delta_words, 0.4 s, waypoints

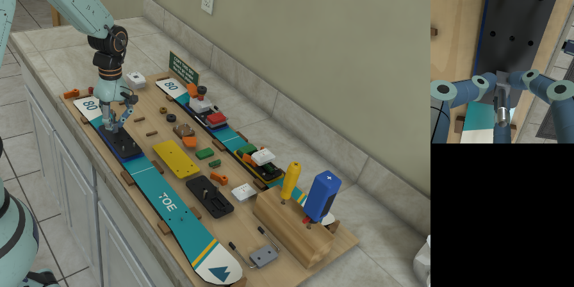R -199 683 905, 4 100 -6, -94 2 -34, 13, tips 0 -14 146, 14 8 146, -12 7 146. Base. Camera 750, 8 62 78, 99 -13 0

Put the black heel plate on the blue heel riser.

R down 3 tipaway 0 close 3t500499500i501501500m499500500 B500500500
